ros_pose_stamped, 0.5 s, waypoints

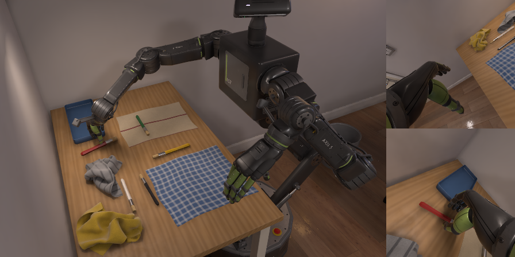R 633 -228 833, 1 0 -100, 25 -97 0, 40, tips 15 20 124, 21 74 125, 4 75 125, -13 75 122, -27 77 110. L 338 457 1065, 0 0 -100, -100 0 0, 96, tips 15 12 123, 21 -106 124, 4 -106 125, -13 -107 122, -28 -104 102. Base. Camera 677 915 1672, -31 -73 -60, -91 42 -4
right_pose: {position: {x: 0.6327, y: -0.2283, z: 0.8334}, orientation: {x: -0.992, y: -0.127, z: -0.005, w: 0.000}}
right_gripper: {position: 0.0397}
right_thumb: {thumb_x: 0.0151, thumb_y: 0.0196, thumb_z: 0.1242}
right_index: {index_x: 0.0212, index_y: 0.0740, index_z: 0.1253}
right_middle: {middle_x: 0.0043, middle_y: 0.0746, middle_z: 0.1250}
right_ring: {ring_x: -0.0126, ring_y: 0.0749, ring_z: 0.1216}
right_little: {little_x: -0.0273, little_y: 0.0768, little_z: 0.1097}
left_pose: {position: {x: 0.3376, y: 0.4567, z: 1.0646}, orientation: {x: 0.707, y: -0.707, z: 0.000, w: 0.001}}
left_gripper: {position: 0.0960}
left_thumb: {thumb_x: 0.0151, thumb_y: 0.0120, thumb_z: 0.1231}
left_index: {index_x: 0.0211, index_y: -0.1056, index_z: 0.1242}
left_middle: {middle_x: 0.0040, middle_y: -0.1062, middle_z: 0.1253}
left_ring: {ring_x: -0.0126, ring_y: -0.1069, ring_z: 0.1215}
left_little: {little_x: -0.0281, little_y: -0.1044, little_z: 0.1022}
base: {forward: 0.0000, left: 0.0000, turn_left: 0.000}

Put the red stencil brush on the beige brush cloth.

right_pose: {position: {x: 0.6306, y: -0.2329, z: 0.7954}, orientation: {x: -0.992, y: -0.127, z: -0.005, w: 0.000}}
right_gripper: {position: 0.0398}
right_thumb: {thumb_x: 0.0152, thumb_y: 0.0194, thumb_z: 0.1243}
right_index: {index_x: 0.0212, index_y: 0.0740, index_z: 0.1252}
right_middle: {middle_x: 0.0044, middle_y: 0.0746, middle_z: 0.1250}
right_ring: {ring_x: -0.0126, ring_y: 0.0750, ring_z: 0.1215}
right_little: {little_x: -0.0273, little_y: 0.0770, little_z: 0.1097}
left_pose: {position: {x: 0.3375, y: 0.4565, z: 1.0647}, orientation: {x: 0.707, y: -0.707, z: 0.000, w: 0.001}}
